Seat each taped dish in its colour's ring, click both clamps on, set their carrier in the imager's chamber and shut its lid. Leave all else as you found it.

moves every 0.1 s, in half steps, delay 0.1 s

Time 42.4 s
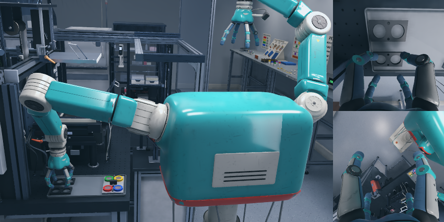C519 R576530560500600500401500484126t500427623i572500623m500572623r428500623e635512539 L401672521500600500562500579065t500541623i538500623m500463623r463500622e409564473

hold
L500502500
L500510498
L500524498
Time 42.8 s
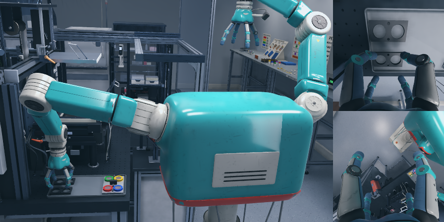C519 R576530560500600500401500484126t500427623i572500623m500572623r428500623e635512539 L401672521500600500562500579070t500542623i541500623m500459623r458500623e409565474

L502536500e499514530
L502534498e499514528
L500520500e500510518
L500510498t500495500i495500500m500505500r505500500
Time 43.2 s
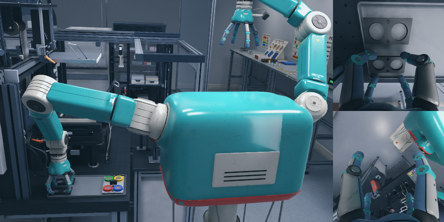C519 R576530560500600500401500484126t500427623i572500623m500572623r428500623e635512539 L401679521500600500562500579070t500542623i541500623m500459623r458500623e409567478

L500502500
L500500498t500495500i495500500m500505500r505500500
Lt500499500i499500500m500501500r501500500
Lt500496499i494500499m500506499r507500499
Lt500494499i491500498m500509498r510500498
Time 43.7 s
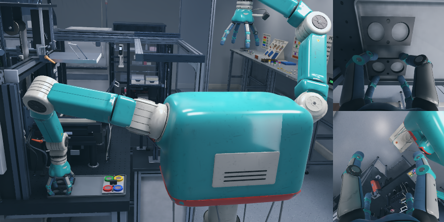C519 R576530560500600500401500484126t500427623i572500623m500572623r428500623e635512539 L401680521500600500562500579063t500538623i538500623m500461623r461500623e409568480

hold
L500492498
L500478498m500508499r508500499
L506462501
L520452502500502500500
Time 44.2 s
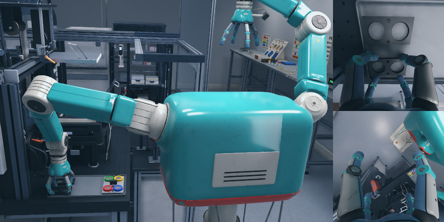C519 R576530560500600500401500484126t500427623i572500623m500572623r428500623e635512539 L401678521500600500562500579062t500537623i538500623m500462622r462500623e409566477

L546458505
L580478508
L602494509
L608498509
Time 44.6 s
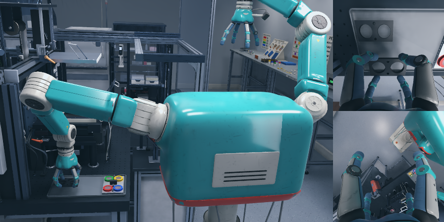C519 R576530560500600500401500484126t500427623i572500623m500572623r428500623e635512539 L414671523500600500563500578062t500537623i538500623m500462623r462500623e409564475

L609498512
L609498512e506510557
L606500509
L597498510
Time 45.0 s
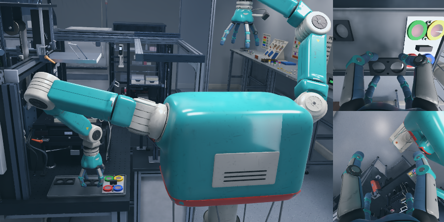C519 R576530560500600500401500484126t500427623i572500623m500572623r428500623e635512539 L436671525500600500563500578062t500537623i538500623m500462623r462500623e410565483

L576498506
L546498503
L522498500
L508498499500500500500
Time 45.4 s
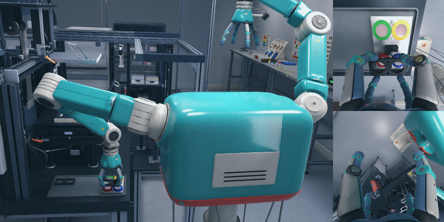C519 R576530560500600500401500484126t500427623i572500623m500572623r428500623e635512539 L452671527500600500562500578062t500537623i538500623m500462623r462500623e412568493

hold
hold
hold
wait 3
L500504500
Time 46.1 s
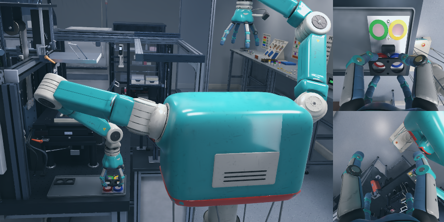C519 R576530560500600500401500484126t500427623i572500623m500572623r428500623e635512539 L453672527500600500562500578062t500537623i538500623m500462623r462500623e412568494

L500510502
L502512500
L502510500
L500508500
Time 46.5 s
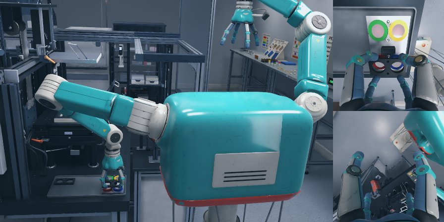C519 R576530560500600500401500484126t500427623i572500623m500572623r428500623e635512539 L453674527500600500562500578062t500537623i538500623m500462623r462500623e412570495

L500508498
L500508498
L500508500
L500506500
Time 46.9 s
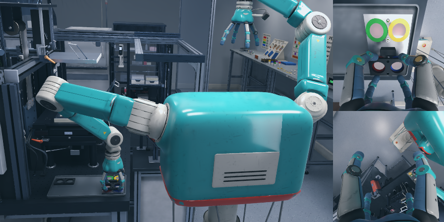C519 R576530560500600500401500484126t500427623i572500623m500572623r428500623e635512539 L453676527500600500562500578062t500537623i538500623m500462623r462500623e412571496

L500504498
L500500500
L500498500
L500494500
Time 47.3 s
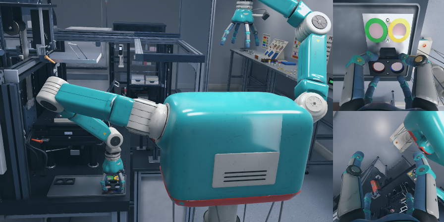C519 R576530560500600500401500484126t500427623i572500623m500572623r428500623e635512539 L453677527500600500562500578062t500537623i537500623m500462623r462500623e412572497

L500492500
hold
L500496498
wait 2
L500498498t500497500i496500500m500504500r504500500
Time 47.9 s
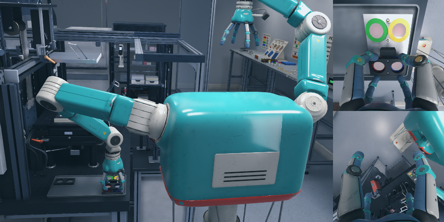C519 R576530560500600500401500484126t500427623i572500623m500572623r428500623e635512539 L453676527500600500562500578062t500537623i537500623m500462623r462500623e412572496

L500500498t500499500i499500500m500500501r500500501
Lt500502500i501500500m500499500r499500500
L500496498t500503500i503500500m500498500r498500500
L500486498m500498500r498500500
L498474500t500502500m500498500r498500500e501480494
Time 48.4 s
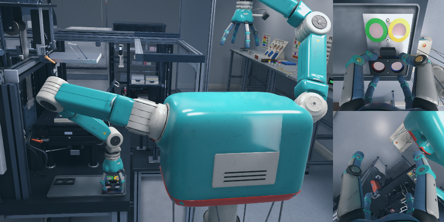C519 R576530560500600500401500484126t500427623i572500623m500572623r428500623e635512539 L453676527500600500562500578066t500540623i540500623m500460623r460500624e412571496

L492466501
L479466504i501500500
L451480511
L420494518
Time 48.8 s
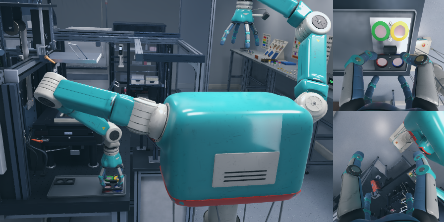C519 R576530560500600500401500484126t500427623i572500623m500572623r428500623e635512539 L450670528500600500563500578069t500541623i541500623m500459623r459500624e411566491

L403502520
L399502521
L399502521
L399502521
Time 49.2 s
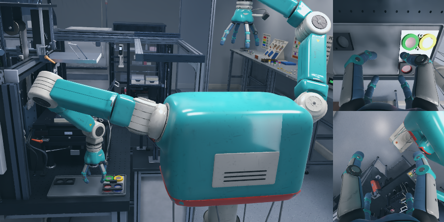C519 R576530560500600500401500484126t500427623i572500623m500572623r428500623e635512539 L428670533500600500562500578069t500541623i541500623m500459623r459500624e410565485

L399502521e501502508
L403502522e501506510
L417500519e501512514
L434500511
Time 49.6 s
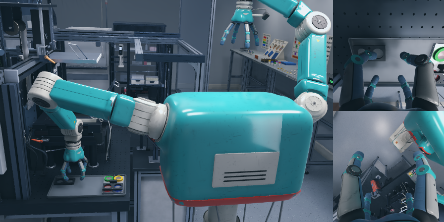C519 R576530560500600500401500484126t500427623i572500623m500572623r428500623e635512539 L409671537500600500562500578069t500541623i541500623m500459623r459500624e410566486

L459498508
L479498504
hold
hold
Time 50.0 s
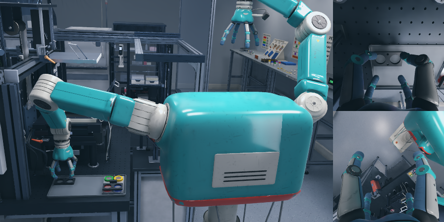C519 R576530560500600500401500484126t500427623i572500623m500572623r428500623e635512539 L399672539500600500562500578069t500541623i541500623m500459623r459500624e410568488

hold
hold
hold
L500506498
L500518498
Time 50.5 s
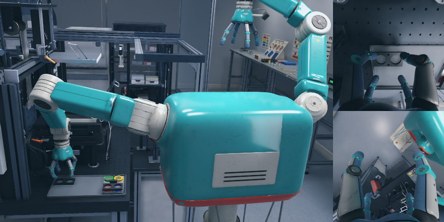C519 R576530560500600500401500484126t500427623i572500623m500572623r428500623e635512539 L399672539500600500562500578069t500541623i541500623m500459623r459500624e410568488

L500530498
L500538500
L502530500
L502514498t500496500i496500500m500504500r504500499
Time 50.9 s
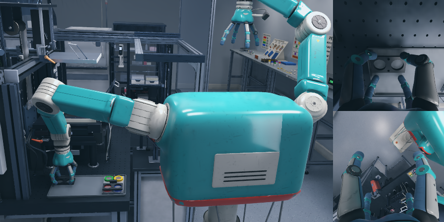C519 R576530560500600500401500484126t500427623i572500623m500572623r428500623e635512539 L399679539500600500562500578069t500541623i541500623m500459623r459500624e410572491

L500504498t500495500i495500500m500505500r505500499
L500502498t500495500m500505500r505500500
Lt500499500i499500500m500501500r501500500
Lt500496499i494500499m500507499r506500499
Lt500494498i491500498m500510498r509500498
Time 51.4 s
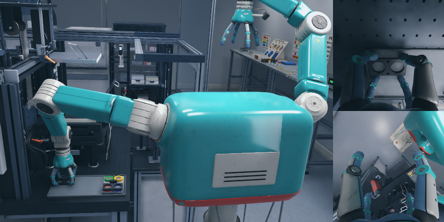C519 R576530560500600500401500484126t500427623i572500623m500572623r428500623e635512539 L399680539499600500562500578065t500538623i539500623m500461623r461500623e411573492

hold
L500498500t500495499i492500499
L500484500
L502470500
L514456499m500508499
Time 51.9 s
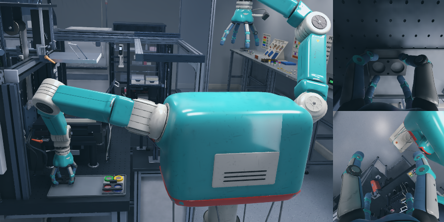C519 R576530560500600500401500484126t500427623i572500623m500572623r428500623e635512539 L399678539500600500563500578062t500537623i537500623m500462623r462500623e411572491

L532452501
L564468505
L591488510
L605496513
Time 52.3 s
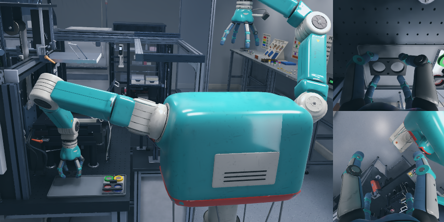C519 R576530560500600500401500484126t500427623i572500623m500572623r428500623e635512539 L409671540500600500562500578062t500537623i537500623m500462623r462500623e410567488

L609498514e510494537
L611498512e513498546
L609498512e515502548
L601500511e517506550
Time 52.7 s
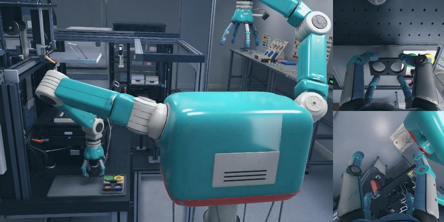C519 R576530560500600500401500484126t500427623i572500623m500572623r428500623e635512539 L434671544500600500563500578062t500537623i537500623m500462623r462500623e413566495

L589498510e519506550
L562498507
L532498501
L512498499
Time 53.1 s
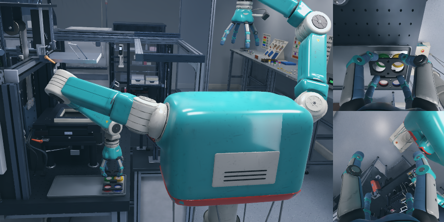C519 R576530560500600500401500484126t500427623i572500623m500572623r428500623e635512539 L450672546500600500562500578062t500537623i537500623m500462623r462500623e416568506

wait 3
L500498498
hold
hold
L502504498
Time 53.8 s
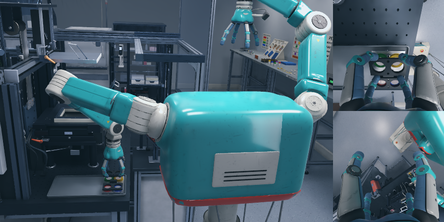C519 R576530560500600500401500484126t500427623i572500623m500572623r428500623e635512539 L451672546500600500562500578062t500537623i537500623m500462623r462500623e417568506

L502510500502500500500
L500510500
L500508500
L500508498502500500500
